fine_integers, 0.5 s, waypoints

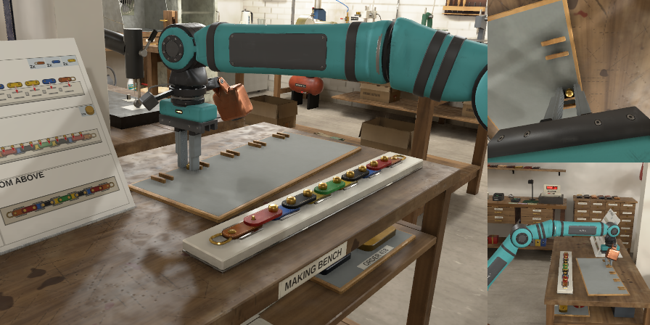R 977 -86 24, 0 0 -100, 97 -22 0, 21. Camera 512 704 333, 38 -87 -32, -91 -41 2
97716,-8573,2441,-24557,-19568,-30,2056

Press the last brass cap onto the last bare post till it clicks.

97163,-7983,4407,-24564,-19572,-7,0
